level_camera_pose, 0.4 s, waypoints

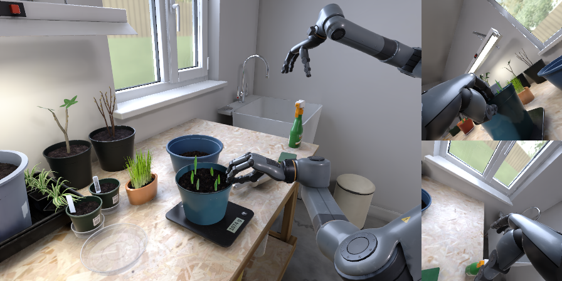R 345 153 1057, 0 100 0, -52 0 85, 96, tips 17 -13 122, 29 106 123, 6 107 125, -18 107 121. L 68 388 628, -77 64 5, 64 77 -2, 4, tips 17 -41 121, 25 -63 123, 6 -60 122, -14 -62 123. Camera 516, 0 40 92, 100 0 0
R586538514500600500448500585096t500500500i500500500m500500500r500500500 L517597407423564505564577498004t500500500i500500500m500500500r500500500

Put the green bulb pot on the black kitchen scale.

L517597407423564506564577498016t498510501i501494500m500493500r499492499
